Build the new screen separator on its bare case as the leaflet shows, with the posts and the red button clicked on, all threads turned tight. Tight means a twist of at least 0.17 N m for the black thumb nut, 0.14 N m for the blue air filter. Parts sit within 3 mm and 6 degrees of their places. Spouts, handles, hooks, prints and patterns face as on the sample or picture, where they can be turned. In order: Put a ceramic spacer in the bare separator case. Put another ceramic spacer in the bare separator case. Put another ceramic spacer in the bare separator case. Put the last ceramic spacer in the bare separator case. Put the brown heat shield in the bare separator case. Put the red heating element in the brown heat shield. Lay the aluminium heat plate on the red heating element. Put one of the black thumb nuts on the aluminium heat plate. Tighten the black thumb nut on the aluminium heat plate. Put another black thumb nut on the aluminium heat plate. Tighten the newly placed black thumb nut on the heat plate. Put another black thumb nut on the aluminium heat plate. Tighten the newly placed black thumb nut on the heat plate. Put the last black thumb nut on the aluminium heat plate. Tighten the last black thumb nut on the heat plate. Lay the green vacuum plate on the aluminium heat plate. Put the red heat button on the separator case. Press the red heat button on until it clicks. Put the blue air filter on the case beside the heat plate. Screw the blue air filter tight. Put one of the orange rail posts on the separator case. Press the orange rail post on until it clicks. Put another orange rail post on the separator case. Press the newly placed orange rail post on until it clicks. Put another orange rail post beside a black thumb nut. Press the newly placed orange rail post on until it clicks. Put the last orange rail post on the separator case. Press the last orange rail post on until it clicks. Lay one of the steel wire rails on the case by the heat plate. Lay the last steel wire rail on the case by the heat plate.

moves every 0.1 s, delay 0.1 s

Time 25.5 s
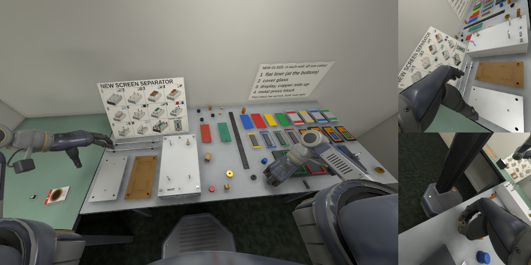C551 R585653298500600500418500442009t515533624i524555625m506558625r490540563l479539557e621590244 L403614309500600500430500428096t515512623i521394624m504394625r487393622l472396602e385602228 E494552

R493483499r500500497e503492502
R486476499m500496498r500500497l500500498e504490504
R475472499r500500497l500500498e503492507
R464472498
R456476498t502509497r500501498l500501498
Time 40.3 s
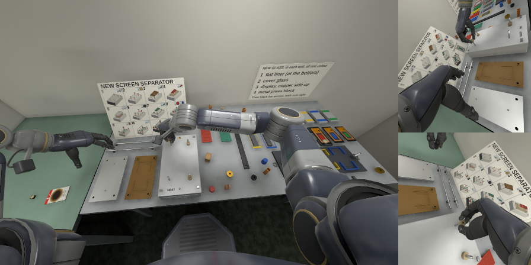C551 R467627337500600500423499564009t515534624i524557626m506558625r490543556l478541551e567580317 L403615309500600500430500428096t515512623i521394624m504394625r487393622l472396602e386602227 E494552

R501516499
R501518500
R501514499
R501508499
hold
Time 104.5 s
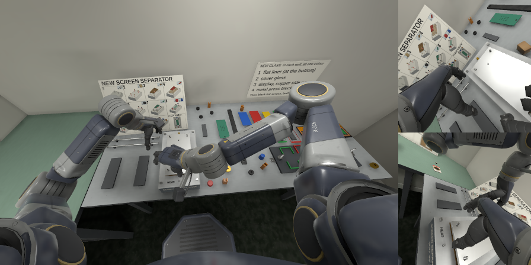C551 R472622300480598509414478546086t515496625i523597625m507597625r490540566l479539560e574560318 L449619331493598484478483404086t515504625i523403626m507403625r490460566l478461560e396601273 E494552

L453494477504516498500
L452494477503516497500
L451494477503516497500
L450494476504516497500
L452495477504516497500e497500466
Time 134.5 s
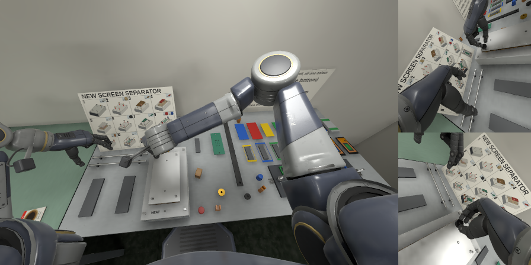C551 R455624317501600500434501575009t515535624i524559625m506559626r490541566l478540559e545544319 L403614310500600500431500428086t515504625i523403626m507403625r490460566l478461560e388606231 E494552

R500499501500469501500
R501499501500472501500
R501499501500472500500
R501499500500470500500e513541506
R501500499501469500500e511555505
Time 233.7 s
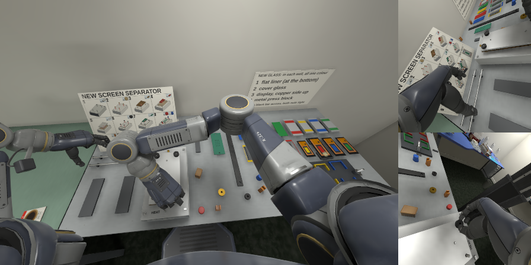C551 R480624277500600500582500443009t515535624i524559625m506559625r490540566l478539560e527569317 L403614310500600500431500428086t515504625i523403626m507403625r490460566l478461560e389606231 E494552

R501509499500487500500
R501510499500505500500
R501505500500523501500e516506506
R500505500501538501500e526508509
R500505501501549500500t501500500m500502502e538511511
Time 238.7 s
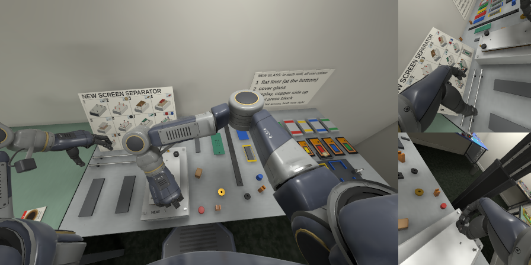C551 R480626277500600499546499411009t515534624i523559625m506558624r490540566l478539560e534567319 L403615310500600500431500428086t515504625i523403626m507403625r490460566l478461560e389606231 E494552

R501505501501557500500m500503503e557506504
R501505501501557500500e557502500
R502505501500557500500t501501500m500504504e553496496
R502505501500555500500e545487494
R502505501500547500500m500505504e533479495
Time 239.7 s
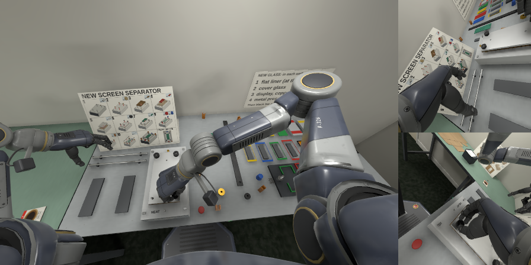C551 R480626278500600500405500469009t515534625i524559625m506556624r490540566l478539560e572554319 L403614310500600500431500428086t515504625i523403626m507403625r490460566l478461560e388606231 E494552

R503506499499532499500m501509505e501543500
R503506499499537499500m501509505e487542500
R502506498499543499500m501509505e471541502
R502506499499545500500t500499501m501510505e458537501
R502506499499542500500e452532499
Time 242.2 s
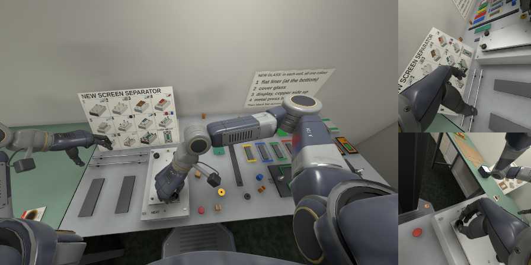C551 R480624277500600499428500430010t515534625i524559625m507559625r490540566l478539560e572570318 L403614310500600500431500428086t515504625i523403626m507403625r490460566l478461560e388606231 E494552

R500500499500446500500e453508506
R500499499500445500500
R500500500500445501500e444491501
R501500499500445501500e445483498
R501500499501445500500
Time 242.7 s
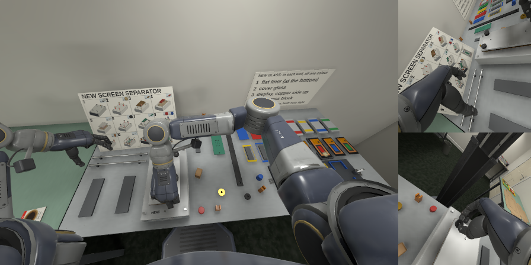C551 R480624277500600499521499402010t515534625i524559625m507559625r490540566l478539560e547573320 L403615309500600500431500428086t515504625i523403626m507403625r490460566l478461560e389606231 E494552

R501500499501445500500
R500500499500451500500
R501500499500459500500
R502504499501474500500
R501509500501490500500e493499497
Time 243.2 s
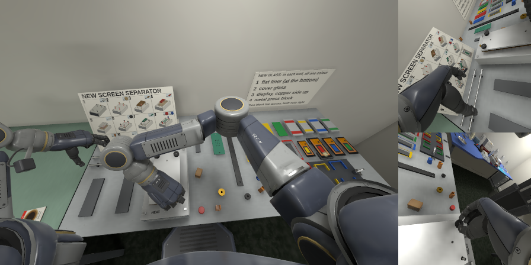C551 R480624277500600499589499455010t515534625i524559625m507559625r490540566l478539560e524569315 L403614310500600500431500428086t515504625i523403626m507403625r490460566l478461560e389606231 E494552

R501508500500509500500e506503502
R500505500501526501500e517507506
R500505501501540501500e528511509
R500505501500550500500t500501499m500502502e540512511
R501505501500556500500e549512510
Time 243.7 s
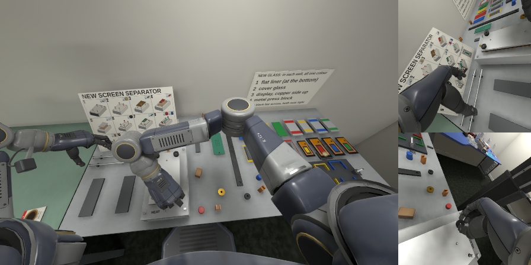C551 R480626277500600499566499425010t515534625i524559625m507558624r490540566l478539560e529571317 L403615310500600500431500428086t515504625i523403626m507403625r490460566l478461560e389606231 E494552

R501505501501557500500e554512507
R501505501501557500500m500502503e556511503
R501505501501557500500t500502500i499499500m500502502e557508499
R502505501500557500500t500508498i499496499m500500501r500500499l501500498e556504495
R502505501500556500500t501513496i499494498m500497499r500500497e551498493
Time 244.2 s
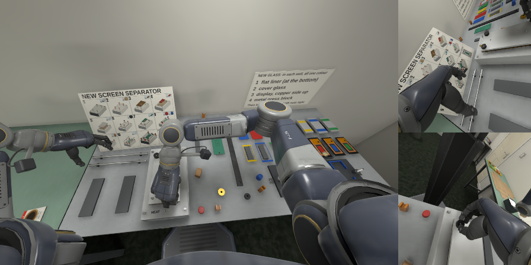C551 R480626277500600500468500405009t515534624i524559625m506558624r490540566l478539560e556576320 L403615310500600500431500428086t515504625i523403626m507403625r490460566l478461560e389607231 E494552

R502505501500552499500l501500497e540493493
R502505500500547499500t501509497r500500497e529488495
R502505499500543500500t502507498m500500501r500500497l501500497e520499494
R502505499500542500500i499496499r500500497e514527490
R502505499499543500500t503505499i499497499m500501501r500500497l500500498e505555483
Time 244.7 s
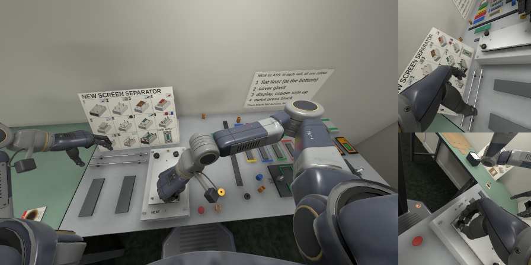C551 R480626277500600501407500464003t513538623i524557625m506555623r490540561l479539556e575573317 L403615310500600500431500428086t515504625i523403626m507403625r490460566l478461560e389606231 E494552

R502505499499545500500t502503499i499498499m500502501r500501497l500500498e492561481
R501505499500548500500t502502500i499499500l500501498e474550486
R501504499500549500500t502501500m500503502r500502499e460536492
R501504500499545500500t502503499i499497499m500501501e454527494
R501503500499535500500i499497499m500502501l500501500e458519493
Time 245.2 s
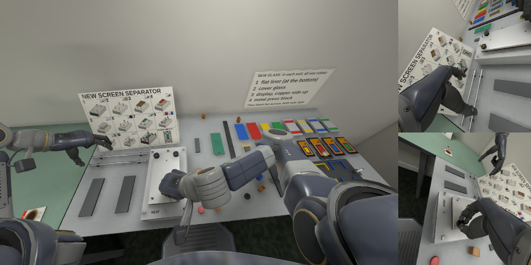C551 R480626277500600500408500539004t513538623i524558625m506556623r490541558l479540553e566597311 L403614310500600500431500428086t515504625i523403626m507403625r490460566l478461560e388606231 E494552

R501498500500520500500t502501500i499498500
R501493500500503500500t502503500
R502494500500484500500
R502497499500468500500t500495501i501502500m500502501r500499505l500499504e541492500
R502499499499458500500
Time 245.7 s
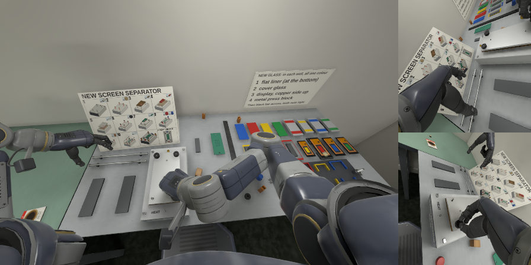C551 R480624277500600500418500558002t515540623i523556625m506558624r490542558l479541553e558601310 L403614310500600500431500428086t515504625i523403626m507403625r490460566l478461560e389606231 E494552

R501500499499452500500t500495501m500501501l500499503
R500500499499451501500r499500502l500500502
R500499500499452502500r499500502
R500498501499452502500r500500502l500500502
R500498500499451501500r500500502
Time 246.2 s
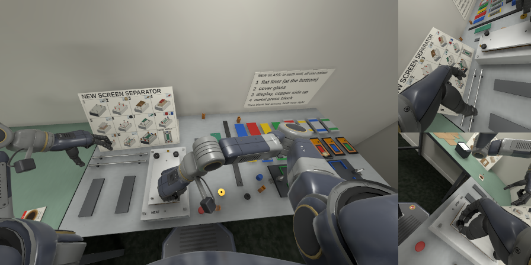C551 R481625277501600500406501467009t515534624i524558625m506559625r490541564l478540558e576591311 L403615310500600500431500428086t515504625i523403626m507403625r490460566l478461560e389606231 E494552

R500499500500449501500
R500499499500446501500l501499501
R500499499500445501500
R500500499500445500500e449485510
R500500499500445500500e446480507
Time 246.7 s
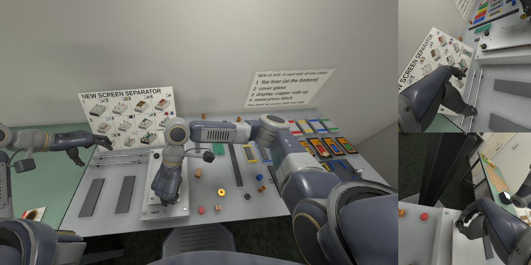C551 R480624278500600500476500403009t515534624i524558625m506559625r490541566l479539560e560587316 L403615310500600500431500428086t515504625i523403626m507403625r490460566l478461560e389606231 E494552

R500500499500445500500e446480502
R500500498500445500500e448473499
R501500498500445501500e450457497
R501499499500450501500e457461493
R501499499500458500500
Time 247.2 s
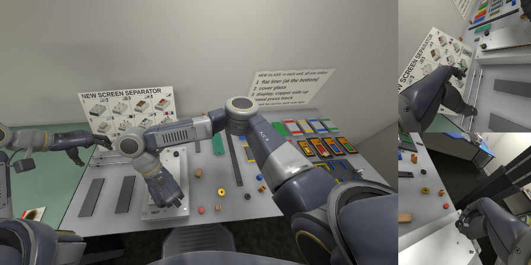C551 R480624277500600500572500430009t515534624i524558625m506559625r490541566l479539560e531571318 L403614310500600500431500428086t515504625i523403626m507403625r490460566l478461560e389606231 E494552

R501503499500471500500e479494492
R501509499500487500500
R501509500500505500500
R501506500500522500500
R501505500501538501500m500501502e526510509
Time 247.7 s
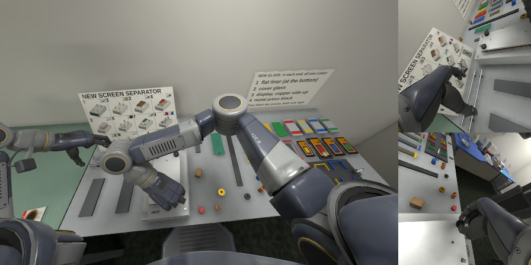C551 R480626277501600499587499452009t515534624i524558625m506558624r490541566l479539560e522567315 L403615310500600500431500428086t515504625i523403626m507403625r490460566l478461560e389606231 E494552

R501505501501549501500e539509512
R501505501500555500500i500501501m500502503e547511511
R501505501500557500500e552511508
R501505501501557500500t501501500m501503503e557508505
R501506501501556500500i499501500e557505501
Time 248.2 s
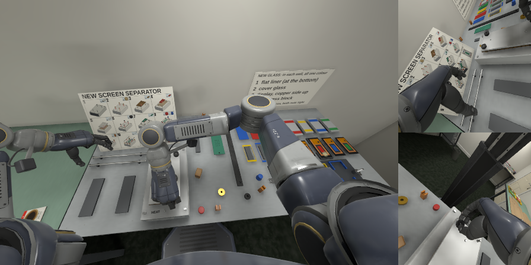C551 R480626277500600500514500401009t515534624i524559626m506558624r490541566l479539560e543571320 L403615310500600500431500428086t515504625i523403626m507403625r490460566l478461560e389606231 E494552

R502506501500556499500m501504503e555502497
R502506501500557499500m500504504e550496494
R502505501500552500500t500502500e541487494
R503506500500544500500m500505504
R503506500500539499500i501500500
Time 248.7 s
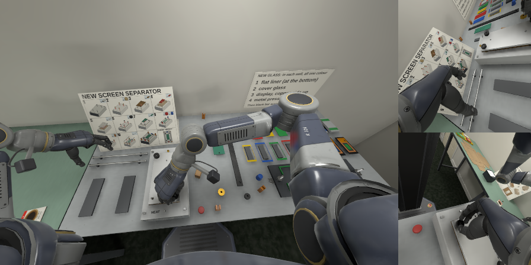C551 R480626278499600500425500434009t515534625i523560626m506557624r490541566l479539560e570568319 L403614310500600500431500428086t515504625i523403626m507403625r490460566l478461560e388606231 E494552

R503506500499537499500m501506504e510492497 Le500499502
R503506499499536499500m501506505e505505498
R503506499499535499500i500499500m501507505
R503507499499536499500
R503507498499541499500m500508505
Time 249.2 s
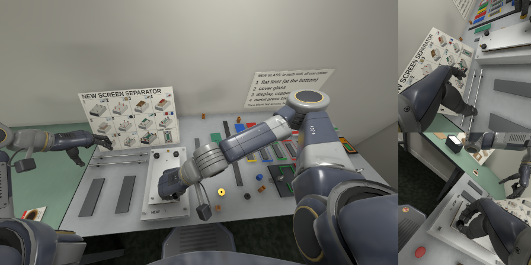C551 R480626278500600501401500488009t515535625i524559626m507557625r490541566l479539560e574565318 L403615310500600500431500428086t515504625i523403626m507403625r490460566l478461560e389607231 E494552

R502506498499546499500
R502506498499544500500m500509505e454535500
R502506499499539500500e453527498
R502502499498526499500e467516497
R502496498m501510505
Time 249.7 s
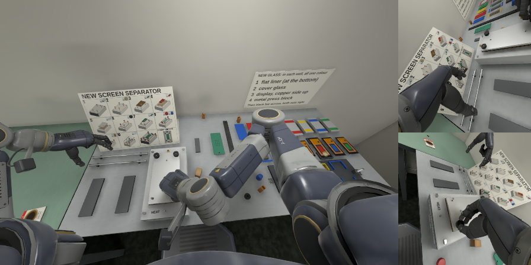C551 R480626277499600501422499563008t515535624i524559626m506557625r490541566l479539560e556582319 L403614310500600500431500428086t515504625i523403626m507403625r490460566l478461560e389606231 E494552

R502496499t500499500
Rm500505501
R501499499m500495497
Rm499493496
hold
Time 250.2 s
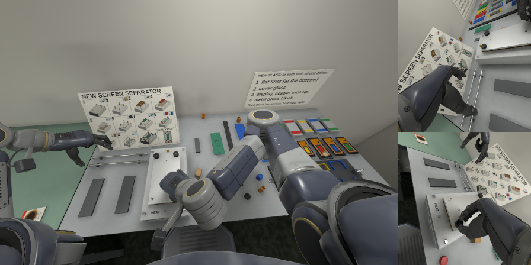C551 R480625277500600499425501566011t515535624i524559626m507563627r490541566l479539560e552583318 L403614310500600500431500428086t515504625i523403626m507403625r490460566l478461560e389606231 E494552

hold
R501500499500486501500
R501500500500470501500
R502500500500460500500e551475500
R502500499500455500500
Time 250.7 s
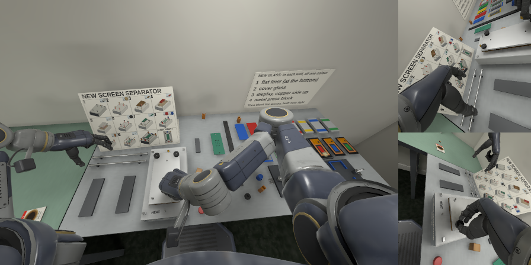C551 R480625277501600499409501542009t515535624i524559626m506560626r490541566l479539560e561581318 L403614310500600500431500428086t515504625i523403626m507403625r490460566l478461560e389606231 E494552

R501499499500457501500e532460498
R501499500500461501500
R500499501500464501500
R500499501499465501500
R500499501499464501500e497516500
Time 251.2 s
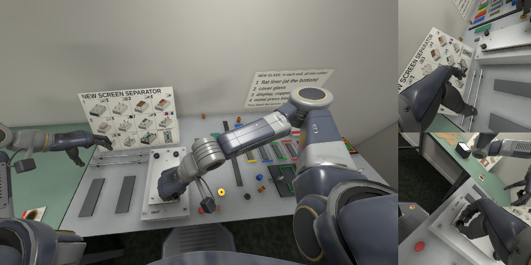C551 R480625277501600500405501469009t515535624i524559626m506560626r490541566l479539560e575563318 L403615310500600500431500428086t515504625i523403626m507403625r490460566l478461560e389607231 E494552

R500499499499463501500e490539499
R501499498500458501500
R501500499500451501500
R500500499500447500500
R500500499500445500500e446500505
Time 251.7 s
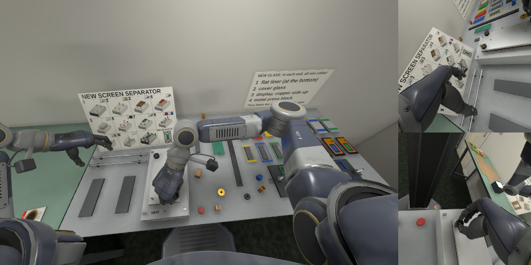C551 R480625277500600499456499410009t515535624i524559626m506560626r490541566l479539560e565575319 L403615310500600500431500428086t515504625i523403626m507403625r490460566l478461560e389607231 E494552

R500500499501445500500e444490503
R500500499501445501500e444484499
R501500499500445501500
R501500499500445500500
R501500499501449500500
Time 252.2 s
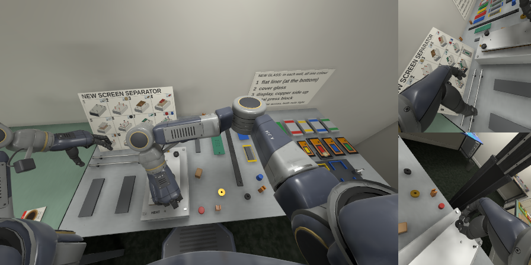C551 R480625277500600499556499417009t515535624i524559626m506560626r490541566l479539560e537571319 L403614310500600500431500428086t515504625i523403626m507403625r490460566l478461560e389606231 E494552

R501499499501457500500e466491489
R501502500501471500500
R501508500500487500500
R502510499500505500500
R501506500501523501500
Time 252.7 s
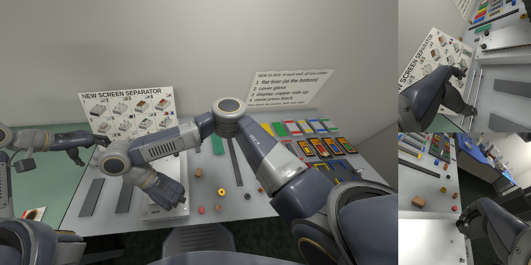C551 R480626277501600499591499458009t515535624i524558625m506559624r490541566l479539560e522570315 L403614310500600500431500428086t515504625i523403626m507403625r490460566l478461560e389607231 E494552

R500506500501538501500i500502500e527509509
R500506501500549500500m501501502e539510511
R501506501500555500500e547513510
R501506501501556500500i500502501e553515507
R501506501501556500500m500502503e555514503
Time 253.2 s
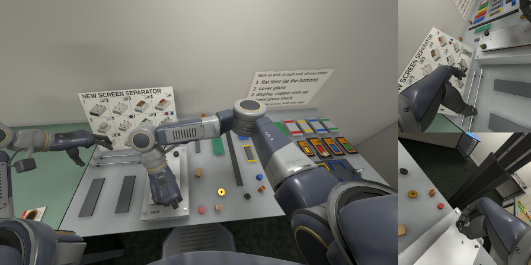C551 R480626277500600499543499410009t515534624i524558625m506558624r490541566l479539560e538574319 L403615310500600500431500428086t515504625i523403626m507403625r490460566l478461560e389607231 E494552

R502506501501557500500e557511499
R502506501501557500500t500501500m500503503e557505496
R502506501500557499500e552501493
R502506501500553499500m501504504e543495493
R503506501500547500500m501505504e533489494
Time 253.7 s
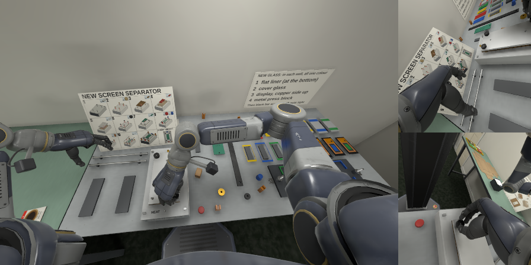C551 R480626277500600500436500423010t515534625i524560626m506557624r490541566l479539560e566577319 L403615310500600500431500428086t515504625i523403626m507403625r490460566l478461560e389607231 E494552

R503506500500544499500i500499499e524496495
R503507499499543499500e514525489
R503507499499543499500i500499500m500506504e506555482
R504506499499546499500t500502499e493564478
R503506499499549499500e477552483
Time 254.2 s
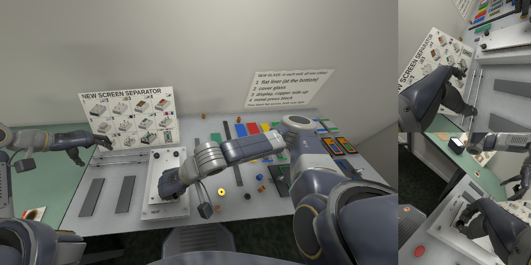C551 R480626277500600501400500493009t515534625i524559625m506558624r490541566l479539560e577584314 L403615310500600500431500428086t515504625i523403626m507403625r490460566l478461560e389607231 E494552

R502506498499550499500m500506505e462538490
R501506498499545499500m500507505e455528493
R502505498499536500500e458520493
R502500498499521500500t500499501e473510496
R502496498499504499500m501509505
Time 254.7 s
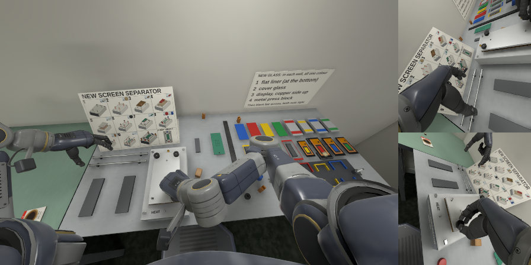C551 R480626277499600501423499564008t515536624i524559626m506558625r490541566l479539560e558603308 L403615310500600500431500428086t515504625i523403626m507403625r490460566l478461560e389606231 E494552

R502496499499486499500
R501498500499470500500e540494500
R501499500499458501500m500496497
R502500499499451501500m499494496
R501499499499450501500
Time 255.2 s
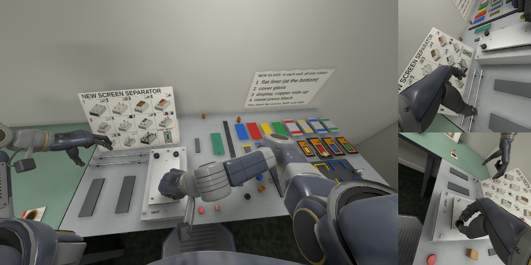C551 R480625277501600500405501531012t515535625i524559626m507565629r490541566l479539560e568601308 L403614310500600500431500428086t515504625i523403626m507403625r490460566l478461560e389606231 E494552

R500498500499451501500m500497499
R499498501499451501500
R499499500499451501500
R500499499499449501500
R501499499500447501500
